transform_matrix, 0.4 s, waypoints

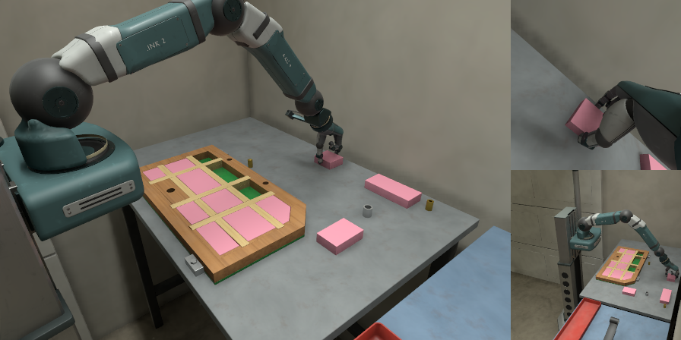R 757 -35 25, 0 3 -100, 99 -11 0, 36, tips 15 11 124, 15 81 125, 7 44 70. Base. Camera -65 -625 524, 58 66 -48, 74 -67 -5
matrix: 0.110 0.994 0.000 0.757 0.994 -0.110 0.027 -0.035 0.027 -0.003 -1.000 0.025; gripper: 0.036; thumb: 0.015 0.011 0.124; index: 0.015 0.081 0.125; middle: 0.007 0.044 0.070
base: 0.000 0.000 0.000

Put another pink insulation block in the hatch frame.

matrix: 0.112 0.994 0.000 0.757 0.993 -0.112 0.025 -0.035 0.025 -0.003 -1.000 0.030; gripper: 0.021; thumb: 0.016 0.017 0.124; index: 0.015 0.075 0.125; middle: 0.007 0.044 0.067
